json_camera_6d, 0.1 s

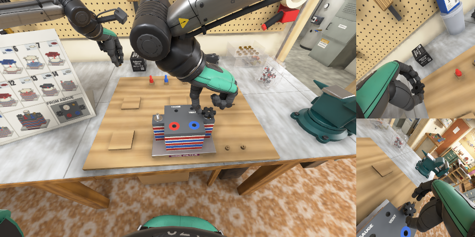R 82 -32 347, 10 65 75, 95 -29 12, 45, tips 15 17 124, 24 77 125, 7 77 126, -10 40 66, -22 39 60. L -237 -228 533, 0 60 80, 6 80 -60, 26, tips 15 -27 124, 24 -69 125, 6 -69 125, -11 -43 56, -22 -42 51. Base. Head 3 44. Camera 394, 0 -66 -75
{"right": {"position": [0.082, -0.032, 0.347], "rotation": [-0.296, -0.701, 0.649, 0.950, -0.286, 0.124], "gripper": 0.045, "thumb": [0.015, 0.017, 0.124], "index": [0.024, 0.077, 0.125], "middle": [0.007, 0.077, 0.126], "ring": [-0.010, 0.040, 0.066], "little": [-0.022, 0.039, 0.060]}, "left": {"position": [-0.237, -0.228, 0.533], "rotation": [0.998, -0.052, 0.034, 0.062, 0.801, -0.595], "gripper": 0.026, "thumb": [0.015, -0.027, 0.124], "index": [0.024, -0.069, 0.125], "middle": [0.006, -0.069, 0.125], "ring": [-0.011, -0.043, 0.056], "little": [-0.022, -0.042, 0.051]}, "base": [0.000, 0.000, 0.000], "head": [0.054, 0.766]}

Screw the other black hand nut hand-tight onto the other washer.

{"right": {"position": [0.085, -0.044, 0.340], "rotation": [-0.327, -0.695, 0.641, 0.940, -0.306, 0.148], "gripper": 0.046, "thumb": [0.015, 0.017, 0.124], "index": [0.024, 0.077, 0.125], "middle": [0.007, 0.077, 0.126], "ring": [-0.010, 0.040, 0.066], "little": [-0.021, 0.039, 0.060]}, "left": {"position": [-0.237, -0.228, 0.533], "rotation": [0.998, -0.052, 0.034, 0.062, 0.801, -0.595], "gripper": 0.011, "thumb": [0.018, -0.053, 0.115], "index": [0.022, -0.056, 0.122], "middle": [0.006, -0.057, 0.121], "ring": [-0.011, -0.043, 0.055], "little": [-0.021, -0.041, 0.052]}, "base": [0.000, 0.000, 0.000], "head": [0.053, 0.764]}
